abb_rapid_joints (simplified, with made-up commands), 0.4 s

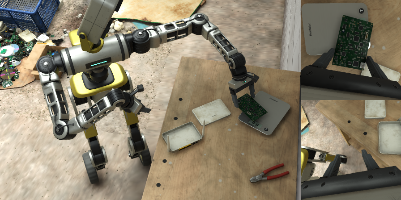R joints 62 4 -57 105 -98 89 -21, 313 133 127, -22 57 -79, 94 35 0, 60. L joints 83 94 -86 87 -92 64 8, 411 599 67, 39 9 -91, 25 -97 1, 90. Torso joints 394. Camera 1466 -153 1617, -61 17 -77, 33 94 -6
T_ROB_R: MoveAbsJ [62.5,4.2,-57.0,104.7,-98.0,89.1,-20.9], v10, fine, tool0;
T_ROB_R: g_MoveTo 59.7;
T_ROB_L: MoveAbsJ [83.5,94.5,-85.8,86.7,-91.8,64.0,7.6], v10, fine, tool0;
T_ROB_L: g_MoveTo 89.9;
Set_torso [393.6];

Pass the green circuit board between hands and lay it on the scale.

T_ROB_L: MoveAbsJ [82.1,86.5,-84.4,70.5,-95.3,64.5,14.9], v200, fine, tool0;
T_ROB_L: g_MoveTo 84.0;
